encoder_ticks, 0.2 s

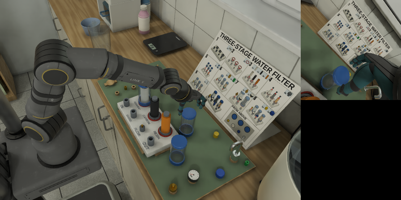R joints 48 18 33 106 4 24 -22, 530 -112 156, 0 0 -100, 100 0 0, 70, tips 12 -2 104, 18 80 105, 3 81 105. Torso joints 572. Base. Camera 133 -571 822, 31 61 -72, 89 -46 -1
2592,2252,2425,3254,2094,2316,1794,70,12,-2,104,18,80,105,3,81,105,572,0,0,2048

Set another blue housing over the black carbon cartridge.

2581,2267,2416,3265,2084,2291,1800,70,12,-3,104,18,80,105,3,80,105,572,0,0,2048
